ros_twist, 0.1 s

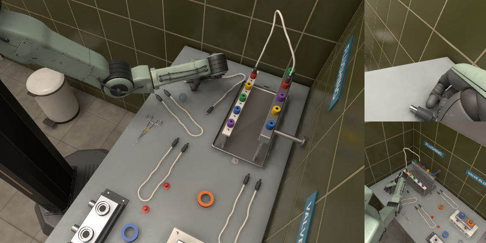R 615 216 857, -20 -2 -98, -7 100 -1, 16, tips 22 32 128, 23 81 130, 8 52 90, -14 48 80. Base. Camera 521 -584 1770, 4 55 -83, 100 -7 0

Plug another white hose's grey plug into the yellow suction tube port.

twist: {linear: {x: 0.000, y: 0.000, z: 0.000}, angular: {x: 0.00, y: 0.00, z: 0.00}}
gripper: {position: 0.013}
thumb: {thumb_x: 0.000, thumb_y: 0.033, thumb_z: -0.002}
index: {index_x: 0.000, index_y: -0.025, index_z: 0.001}
middle: {middle_x: 0.000, middle_y: 0.000, middle_z: 0.000}
ring: {ring_x: 0.000, ring_y: 0.000, ring_z: 0.000}
cmd_vel: {linear: {x: 0.000, y: 0.000}, angular: {z: 0.00}}
